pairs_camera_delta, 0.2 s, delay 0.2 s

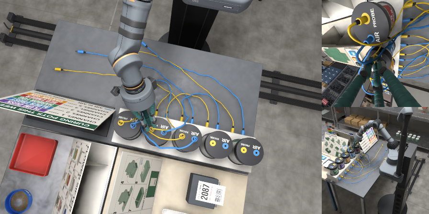R -40 67 831, 19 64 74, -33 -67 66, 15. Base. Camera 1058, 3 -20 -98

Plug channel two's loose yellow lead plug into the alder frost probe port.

position x=-1 y=-2 z=-1 rotation rx=+1.3 ry=-0.1 rz=-0.2 grip=+14 | base forward=+0 left=+0 turn_left=+0.0
